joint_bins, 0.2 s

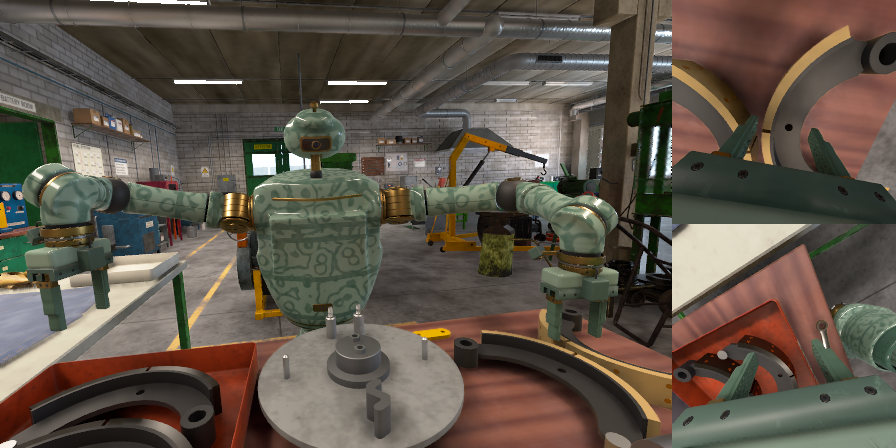R joints 140 66 -120 97 -113 111 -91, 510 -413 153, -1 -1 -100, -99 14 1, 74. L joints 122 71 -113 89 -115 100 -13, 517 475 61, -1 0 -100, -3 100 0, 70. Torso joints 201. Base. Camera 1040 13 358, -99 4 -14, 5 100 -4

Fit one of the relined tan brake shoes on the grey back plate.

128 128 128 128 128 128 128 172 114 127 129 126 132 112 135 162 128 128 128 128
